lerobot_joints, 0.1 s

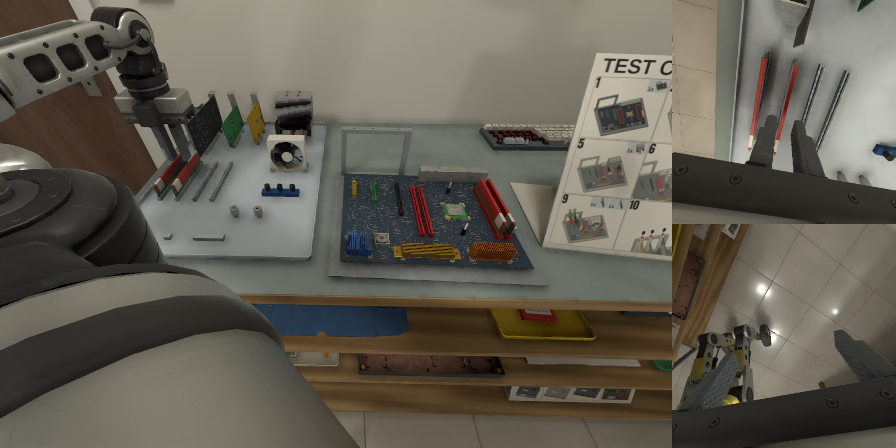R joints 150 -11 116 95 32 82 115, 334 -439 272, 0 0 -100, 0 -100 0, 110. L joints 85 111 -81 84 -88 94 18, 214 651 74, 0 0 -100, 70 -71 0, 18. Torso joints 358. Base. Head 46 45. Camera 96 59 374, 49 52 -70, 72 -69 0
{"right_j1.pos": 150.4, "right_j2.pos": -11.2, "right_j3.pos": 115.6, "right_j4.pos": 95.3, "right_j5.pos": 31.5, "right_j6.pos": 82.0, "right_j7.pos": 114.8, "right_grip.pos": 100, "left_j1.pos": 84.8, "left_j2.pos": 110.7, "left_j3.pos": -81.3, "left_j4.pos": 84.5, "left_j5.pos": -88.3, "left_j6.pos": 94.0, "left_j7.pos": 18.3, "left_grip.pos": 17, "t1.pos": 357.6, "forward.pos": 0.0, "left.pos": 0.0, "turn_left.pos": 0.0, "pan.pos": 46.3, "tilt.pos": 44.6}

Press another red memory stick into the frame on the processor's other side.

{"right_j1.pos": 150.4, "right_j2.pos": -11.2, "right_j3.pos": 115.6, "right_j4.pos": 95.3, "right_j5.pos": 31.5, "right_j6.pos": 82.0, "right_j7.pos": 114.8, "right_grip.pos": 100, "left_j1.pos": 84.0, "left_j2.pos": 110.8, "left_j3.pos": -84.6, "left_j4.pos": 84.6, "left_j5.pos": -87.6, "left_j6.pos": 90.0, "left_j7.pos": 18.3, "left_grip.pos": 17, "t1.pos": 357.6, "forward.pos": 0.0, "left.pos": -0.1, "turn_left.pos": 0.0, "pan.pos": 46.2, "tilt.pos": 44.6}
